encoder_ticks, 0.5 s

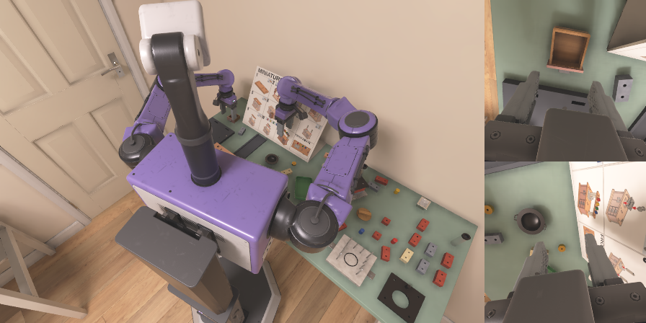R joints 102 11 71 71 -46 -93 11, 561 -15 139, 0 0 -100, 96 -28 0, 51. L joints 98 29 47 53 -36 -78 21, 641 320 46, -1 0 -100, -24 -97 0, 66. Torso joints 800. Base. Camera -178 -234 865, 54 32 -78, 46 -89 -5
3203,2173,2852,2860,1527,989,2171,51,3167,2379,2584,2646,1638,1165,2290,66,800,0,0,2048

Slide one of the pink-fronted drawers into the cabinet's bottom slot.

3204,2172,2853,2859,1529,988,2170,51,3145,2375,2594,2632,1621,1177,2291,66,800,0,0,2048
